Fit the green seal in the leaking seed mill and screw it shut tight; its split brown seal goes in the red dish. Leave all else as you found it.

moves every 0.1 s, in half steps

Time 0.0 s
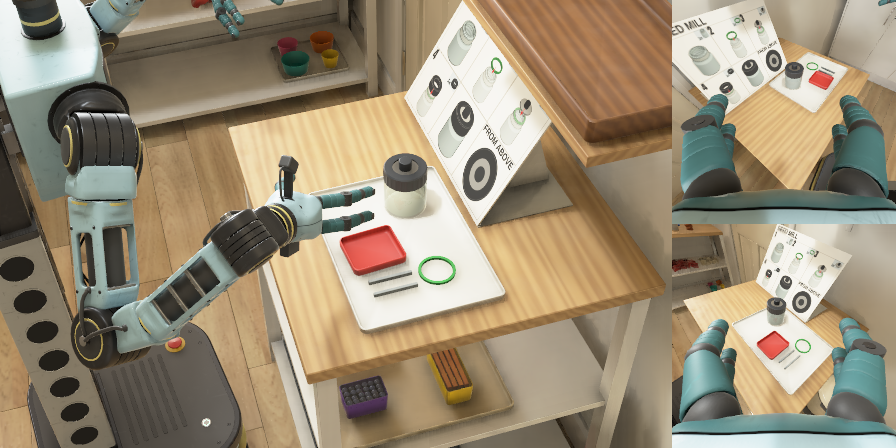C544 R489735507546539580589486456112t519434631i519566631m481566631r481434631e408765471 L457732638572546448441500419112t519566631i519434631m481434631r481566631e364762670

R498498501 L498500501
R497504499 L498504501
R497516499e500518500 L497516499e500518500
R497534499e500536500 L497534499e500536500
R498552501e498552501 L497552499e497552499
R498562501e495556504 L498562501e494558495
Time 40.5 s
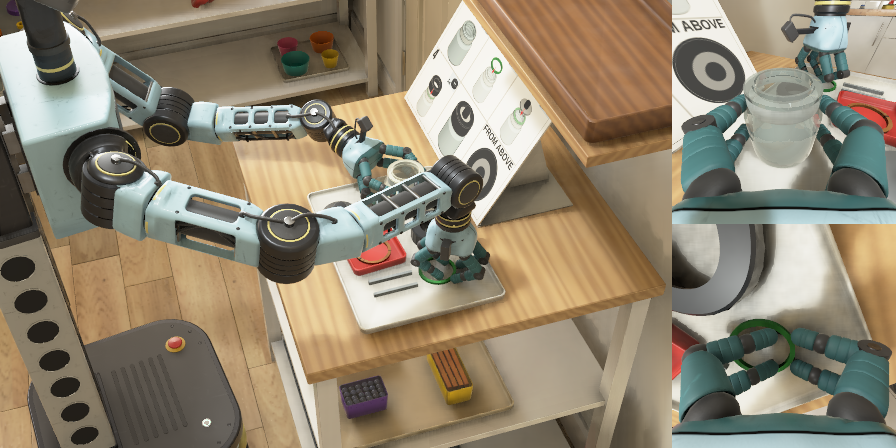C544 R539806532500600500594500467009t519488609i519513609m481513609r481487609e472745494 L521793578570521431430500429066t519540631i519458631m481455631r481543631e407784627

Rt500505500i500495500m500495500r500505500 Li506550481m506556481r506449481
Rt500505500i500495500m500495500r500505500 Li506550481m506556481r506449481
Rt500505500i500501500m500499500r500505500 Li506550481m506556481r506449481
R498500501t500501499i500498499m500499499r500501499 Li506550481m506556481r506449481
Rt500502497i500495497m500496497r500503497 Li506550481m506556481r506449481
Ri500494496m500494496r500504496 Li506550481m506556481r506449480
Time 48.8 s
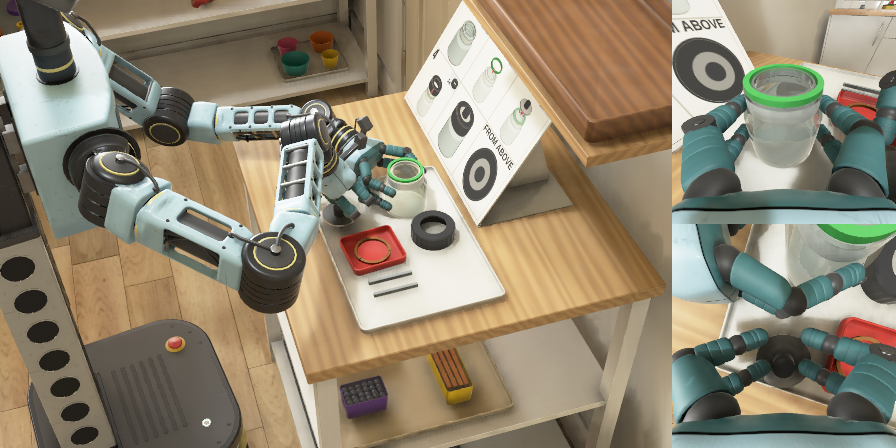C544 R496797571532592523559500420027t519479609i519522609m481522609r481478609e467748483 L521793578570521431430500429066t519540631i519458631m481455631r481543631e407784627

R498506501t500505500i500495500m500495500 Li507549481m507556481r507449481
Ri500496501m500496501r500501501 Li507549481m507556481r507450481
Rt500504500i500496500m500495500r500498500 Li507549482m507556482r507450482
Rt500501499i500497498m500497498r500503498 Li507549482m507555482r507450482
Rt500503497i500495496m500494496r500508496 Li507549482m507555482r507450482
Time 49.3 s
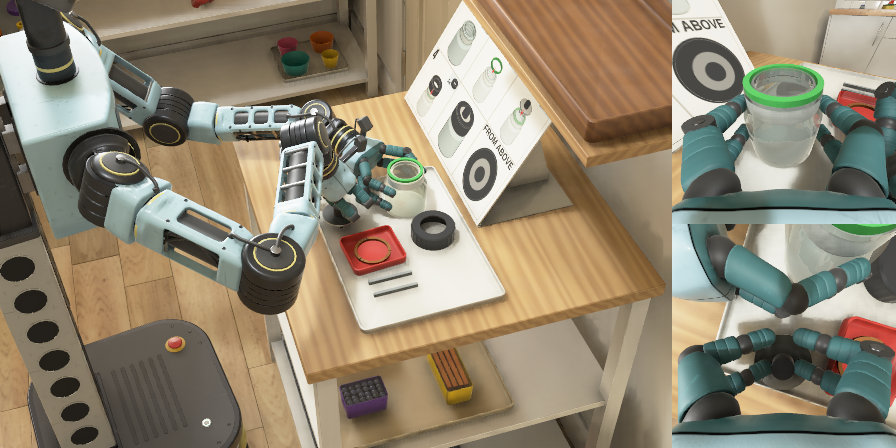C544 R496798571532592523559500420014t519485609i519515609m481517609r481480609e467748483 L521793578570521431430500429066t519540631i519458631m481455631r481543631e407784627

Rt500504496i500492494m500492494r500512494 Li507549482m507556482r507450482
R498498501i500494496r500510494 Li507549482m507556482r507450482
R497486497t500502499 Li507549481m507556481r507450481
R497470490500502500500i500499500 Li507549481m507556481r507449481
R505442482500506500500i500500501r500509495 Li507549481m507556481r507449481
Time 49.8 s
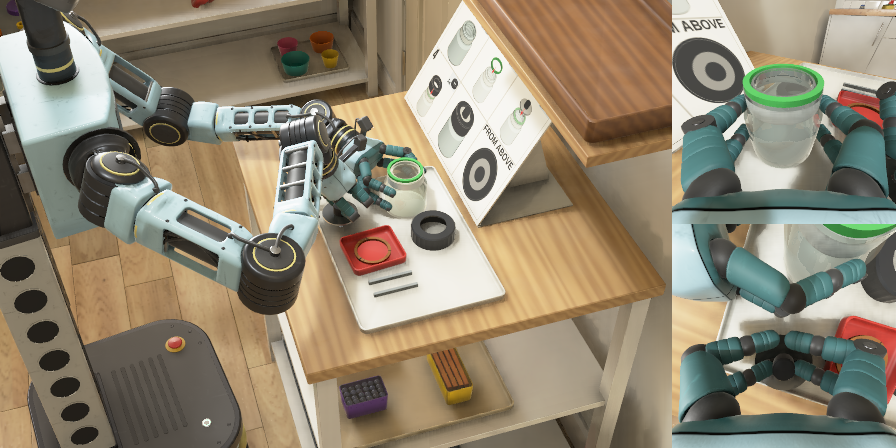C544 R496796570532592523559500419004t519489606i519508604m481517609r481483608e467748482 L521793578570521431430500429066t519540631i519458631m481455631r481543631e407784627

R515420474501514502500i500501501r500508495 Li507549482m507556482r507450482
R540404479501522502500t500499500m500493495 Li507549482m507556482r507450482
R565400492499530503500i500502501r500507496 Li507549482m507555482r507450482
R588408512498536501500t500499501m500494496 Li507549481m507556481r507450481
R601422529498540501500i500501500m500493495r500508495 Li507549482m507556482r507450482
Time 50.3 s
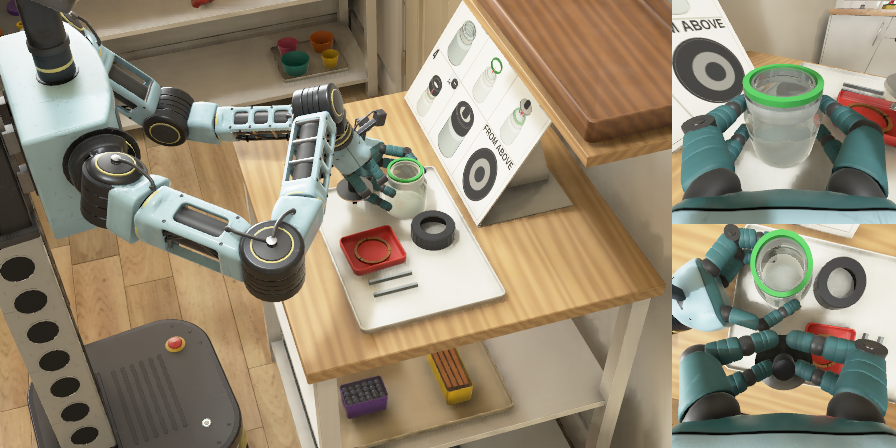C544 R506778567534592518545501411006t519488606i519510605m481517608r481482608e469742484 L521793578570521431430500429066t519540631i519458631m481455631r481543631e407784627

R605442542499542498500t500501500i500499499m500492495r500509495 Li507549482m507556482r507450482
R602464550501540497500t500501499 Li507549482m507555482r507450482
R582488548501534496500 Li507549481m507556481r507449481
R559506540501526496500 Li507549481m507556481r507449481
R532516528501516496500r500508495 Li507549481m507556481r507449481
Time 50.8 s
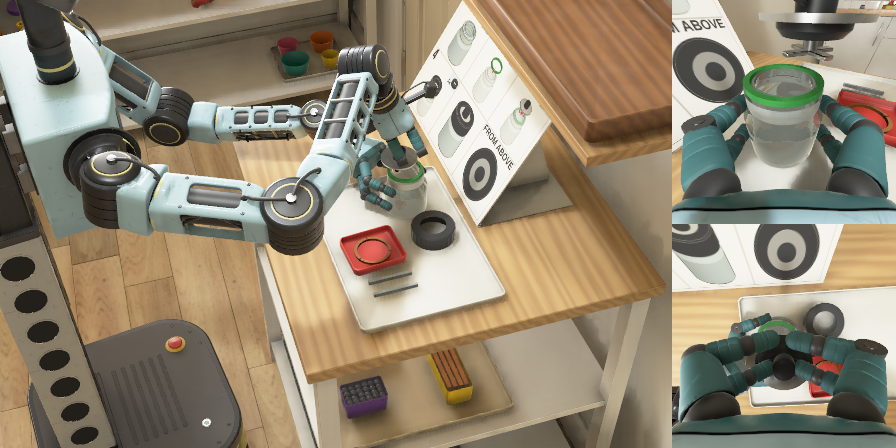C544 R526771576537592508520501402004t519489606i519509604m481517608r481483608e475738503 L521793578570520431430500429066t519540631i519458631m481455631r481543631e407784627

R516516518501510496500 Li507549481m507556481r507449481
R503512510m500493495 Li507549482m507556482r507450482
Ri500500501 Li507549482m507555482r507450482
Li507549482m507555482r507450482
Li507549481m507556481r507449481
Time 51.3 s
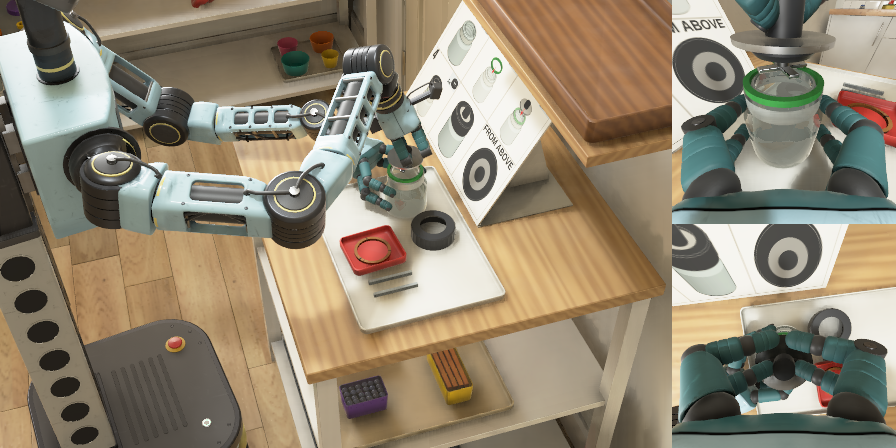C544 R528774578539592507516501401005t519489606i519509605m481517608r481483608e476739506 L521793578570521431430500429066t519540631i519458631m481455631r481543631e407784627

Li507549481m507556481r507449481
R498500501m500493496r500507496 Li507549482m507556482r507450482
R498506501i500501500 Li507549482m507555482r507450482
R500516500 Li507549482m507555482r507450482
R498524501t500499501 Li507549481m507556481r507449481
R498530501 Li507549481m507556481r507449481
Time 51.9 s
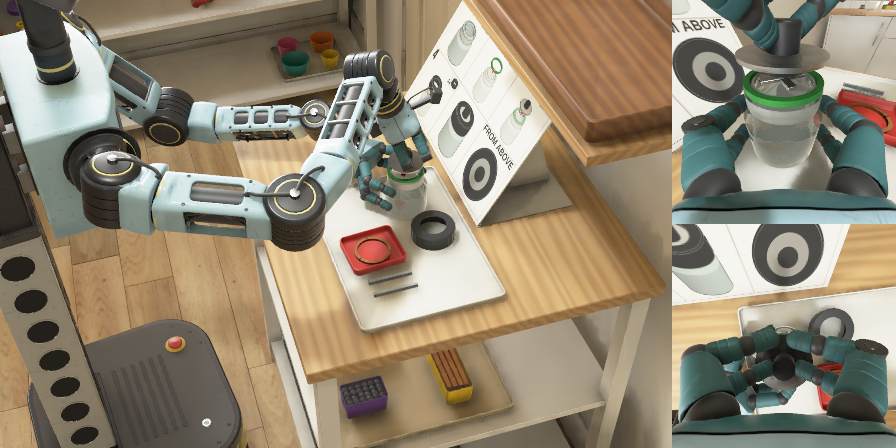C544 R528777578539592507516501401006t519488606i519510605m481517608r481483608e476740506 L521793578570521431430500429066t519540631i519458631m481455631r481543631e407784627

R498526501t500499500i500500499 Li507549481m507556481r507450481
R498520501t500500499i500499499m500492495r500508495 Li507549482m507555482r507450482
Rt500501499 Li507549482m507555482r507450482
Rr500509495 Li507549482m507555482r507450482
R498500501i500499500 Li507549482m507556482r507450482
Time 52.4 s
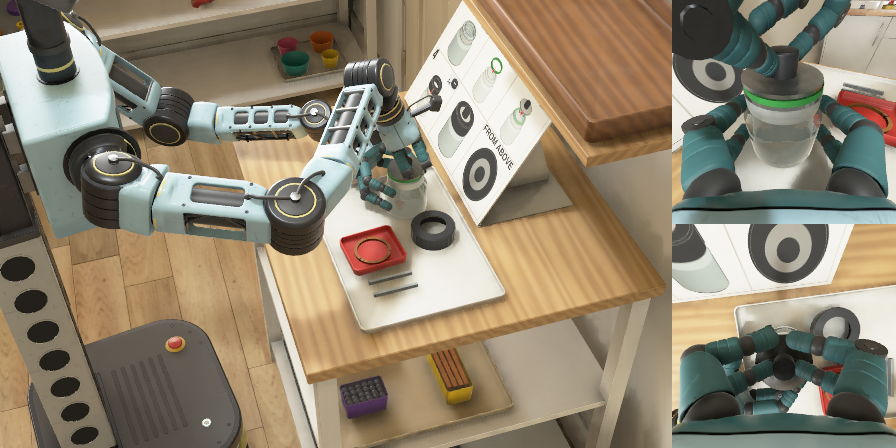C544 R528780578539592507516501401005t519488606i519509604m481517608r481483608e475742505 L521793578570521431430500429066t519540631i519458631m481455631r481543631e407784627

Li507549482m507556482r507450482
Li507549481m507556481r507449481
Rr500508495 Li507549481m507556481r507449481
Rt500498501i500503502m500495497r500505497 Li507549481m507556481r507449481
Rt500493502i500509503m500501499r500499499 Li507549481m507556481r507449481
Rt500490503i500513504m500505500r500495500 Li507549482m507556482r507450482
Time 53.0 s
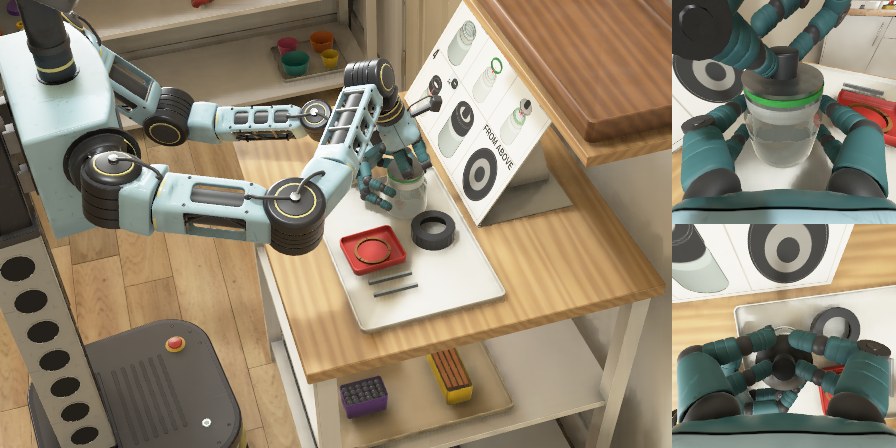C544 R528780578539592507516501401013t519484607i519514606m481518608r481481608e475742505 L521793578570521431430500429066t519540631i519458631m481455631r481543631e407784627

Rt500491503m500505501r500495501 Li507549482m507555482r507450482
Rm500505501r500495501 Li507549482m507555482r507450482
Ri500503501m500502501r500498501 Li507549481m507556481r507449481
Li507549481m507556481r507449481
R498496501t500498500i500503501m500502500r500498500 Li507549481m507556481r507449481
R498484501 Li507549482m507555482r507450482
